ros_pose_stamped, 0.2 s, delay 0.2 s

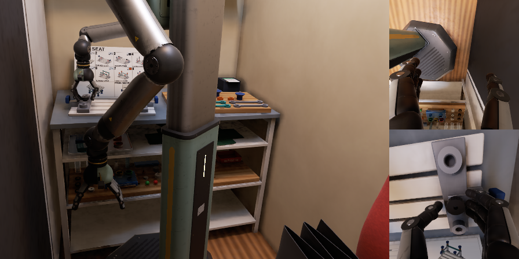R 586 -147 860, 0 -1 -100, 75 67 -1, 45, tips 0 -32 145, 23 30 146, 0 31 147, -23 30 146. L 75 251 671, 0 2 -100, 66 75 1, 126, tips 0 76 145, 23 -74 147, 0 -74 147, -23 -74 147. Base. Camera -645 889 1301, 47 -81 -35, -85 -52 6
right_pose: {position: {x: 0.5863, y: -0.1475, z: 0.8604}, orientation: {x: 0.409, y: 0.913, z: -0.005, w: 0.004}}
right_gripper: {position: 0.0455}
right_thumb: {thumb_x: 0.0000, thumb_y: -0.0323, thumb_z: 0.1450}
right_index: {index_x: 0.0230, index_y: 0.0304, index_z: 0.1464}
right_middle: {middle_x: 0.0000, middle_y: 0.0309, middle_z: 0.1468}
right_ring: {ring_x: -0.0230, ring_y: 0.0304, ring_z: 0.1465}
left_pose: {position: {x: 0.0747, y: 0.2513, z: 0.6709}, orientation: {x: -0.355, y: -0.935, z: -0.010, w: 0.006}}
left_gripper: {position: 0.1261}
left_thumb: {thumb_x: 0.0000, thumb_y: 0.0757, thumb_z: 0.1449}
left_index: {index_x: 0.0230, index_y: -0.0741, index_z: 0.1465}
left_middle: {middle_x: 0.0000, middle_y: -0.0741, middle_z: 0.1465}
left_ring: {ring_x: -0.0230, ring_y: -0.0741, ring_z: 0.1465}
base: {forward: 0.0000, left: 0.0000, turn_left: 0.000}

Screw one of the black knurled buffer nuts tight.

right_pose: {position: {x: 0.5889, y: -0.1494, z: 0.8610}, orientation: {x: -0.021, y: 1.000, z: -0.005, w: 0.001}}
right_gripper: {position: 0.0458}
right_thumb: {thumb_x: 0.0000, thumb_y: -0.0321, thumb_z: 0.1450}
right_index: {index_x: 0.0230, index_y: 0.0305, index_z: 0.1463}
right_middle: {middle_x: 0.0000, middle_y: 0.0314, middle_z: 0.1465}
right_ring: {ring_x: -0.0230, ring_y: 0.0305, ring_z: 0.1470}
left_pose: {position: {x: 0.0746, y: 0.2512, z: 0.6710}, orientation: {x: -0.355, y: -0.935, z: -0.010, w: 0.006}}
base: {forward: -0.0002, left: -0.0001, turn_left: 0.000}
